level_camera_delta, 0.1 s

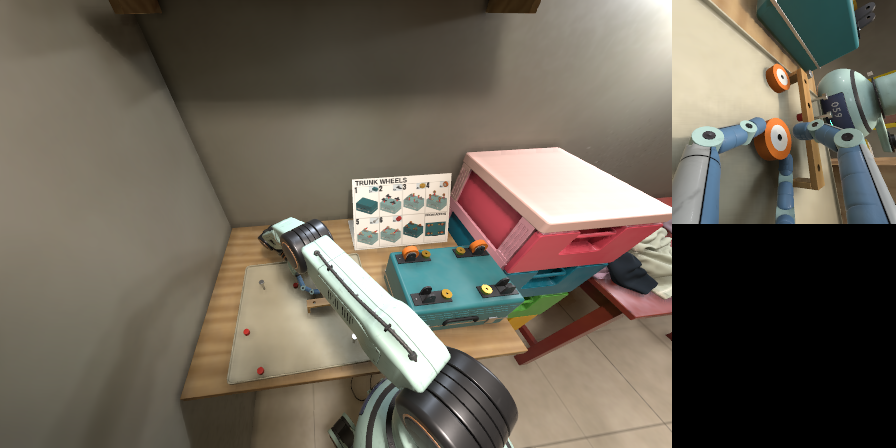R -47 712 436, 76 41 -50, -30 -46 -84, 41, tips 0 -32 146, 18 10 143, -27 19 146. Base. Camera 756, 0 69 72, 100 0 0

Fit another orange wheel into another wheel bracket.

R505468498507504499483t500511497i497498500m513487495 B500500500
